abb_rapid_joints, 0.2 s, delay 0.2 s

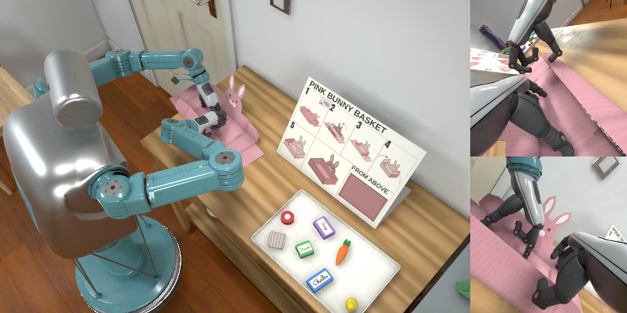R joints 104 26 -106 128 23 -95 108, 532 -64 44, 35 0 -94, 94 -2 35, 29, tips 17 17 107, 16 77 107, 6 44 75. L joints 84 23 -67 78 92 -71 -43, 571 33 12, -1 -1 -100, 0 100 -1, 71, tips 15 12 123, 15 -104 124, 6 -44 74. Torso joints 156. Base. Camera 109 -930 1268, 27 49 -83, 80 -59 -8
T_ROB_R: MoveAbsJ [104.4,25.8,-106.4,127.5,23.1,-94.6,108.5], vmax, fine, tool0;
T_ROB_R: g_MoveTo 28.7;
T_ROB_R: Set_thumb [16.6,16.7,106.6];
T_ROB_R: Set_index [16.2,77.0,107.5];
T_ROB_R: Set_middle [6.2,43.7,74.6];
T_ROB_L: MoveAbsJ [83.7,22.7,-66.7,78.3,91.8,-70.7,-42.7], vmax, fine, tool0;
T_ROB_L: g_MoveTo 70.5;
T_ROB_L: Set_thumb [15.2,11.9,123.1];
T_ROB_L: Set_index [15.4,-103.6,123.9];
T_ROB_L: Set_middle [6.0,-43.7,74.3];
Set_torso [156.1];
Set_base [0.0,0.0,0.0];

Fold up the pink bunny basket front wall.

T_ROB_R: MoveAbsJ [104.5,28.9,-106.5,126.7,23.8,-91.0,106.5], vmax, fine, tool0;
T_ROB_R: Set_thumb [15.9,16.5,106.3];
T_ROB_R: Set_index [16.2,77.1,108.2];
T_ROB_R: Set_middle [6.0,43.6,74.1];
T_ROB_L: MoveAbsJ [82.6,22.4,-67.6,77.2,91.1,-70.4,-43.6], vmax, fine, tool0;
T_ROB_L: g_MoveTo 55.6;
T_ROB_L: Set_thumb [16.3,-1.3,126.6];
T_ROB_L: Set_index [16.6,-89.7,126.9];
T_ROB_L: Set_middle [6.0,-43.7,74.2];
Set_base [0.0,0.1,0.0];
